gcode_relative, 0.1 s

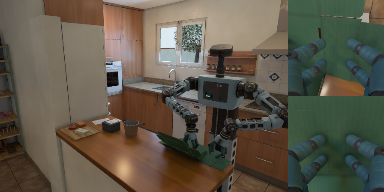R 415 -2 958, 0 0 -100, 0 100 0, 30, tips 19 -23 131, 19 22 131, -19 23 131, -19 -22 131. L 384 164 979, 8 -33 -94, 1 94 -33, 30, tips 19 23 131, 19 -22 131, -19 -23 131, -19 23 131. Base. Camera 1491 662 1627, -67 -70 -23, -72 69 -1

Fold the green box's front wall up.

T1 G91 G1 X0.0 Y0.0 Z0.0 A0.0 B0.0 C0.0 S31.3
T1 M100 (middle) 0.0 -0.3 0.9
T1 M100 (ring) 0.0 -1.1 0.4
T2 G91 G1 X-14.3 Y-14.2 Z-0.4 A3.1 B-1.2 C0.2 S30.6
